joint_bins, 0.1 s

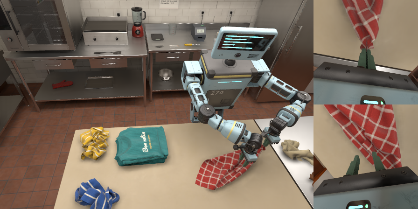R joints 95 1 -87 53 80 -86 -38, 570 -2 942, 1 0 -100, -100 0 -1, 38. L joints 92 46 -88 107 -101 85 -30, 452 218 938, 1 0 -100, -100 1 -1, 2. Torso joints 488. Base. Camera 1165 -648 2004, -74 10 -67, 11 99 3

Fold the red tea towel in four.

127 128 128 129 127 128 143 88 128 128 128 128 128 128 128 0 128 128 128 128
